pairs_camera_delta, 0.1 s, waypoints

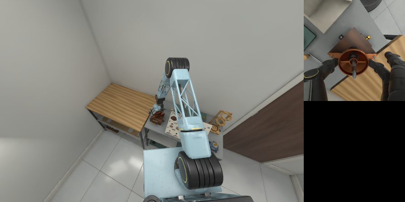R 70 143 1233, -5 64 77, -94 24 -26, 84, tips 0 -57 176, 30 95 176, 0 50 178, -30 100 175. Base. Camera 1187, 0 -64 -77

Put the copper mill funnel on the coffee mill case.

position x=+1 y=+1 z=+0 rotation rx=+0.0 ry=-0.1 rz=+0.1 grip=-3 thumb thumb_x=+0 thumb_y=+0 thumb_z=+0 index index_x=+0 index_y=+0 index_z=+0 middle middle_x=+0 middle_y=+0 middle_z=+0 ring ring_x=+0 ring_y=+0 ring_z=+0 | base forward=+0 left=+0 turn_left=+0.0
